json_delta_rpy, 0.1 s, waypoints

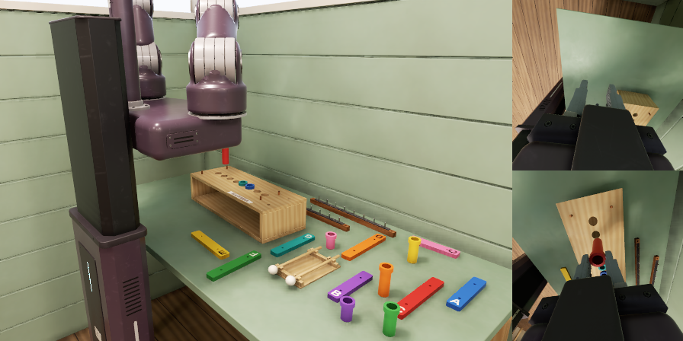R 343 183 1000, 0 1 -100, 100 -7 0, 29. L 141 446 1015, 0 0 -100, 100 -6 0, 37. Base. Camera -428 -898 1298, 62 73 -30, 76 -65 0

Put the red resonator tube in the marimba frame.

{"right": {"position": {"x": 0.3, "y": 1.2, "z": -0.3}, "rotation": {"roll": 0.2, "pitch": -0.4, "yaw": -0.1}, "grip": 0.00}, "left": {"position": {"x": 0.3, "y": 1.2, "z": -0.6}}, "base": {"forward": -1.8, "left": 34.8, "turn_left": 0.0}}
